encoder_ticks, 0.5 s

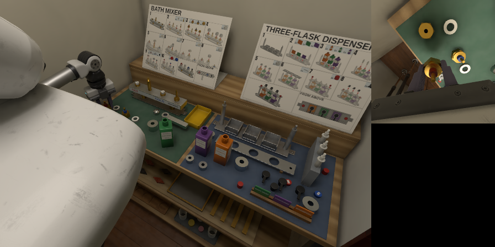R joints -93 94 82 107 84 97 102, 611 305 81, 1 0 -100, 90 -44 1, 34. Torso joints 600. Camera 97 -315 676, 66 30 -69, 40 -91 -1
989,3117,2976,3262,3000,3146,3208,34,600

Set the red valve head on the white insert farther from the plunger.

1127,3202,2982,3089,2935,3151,2586,23,600
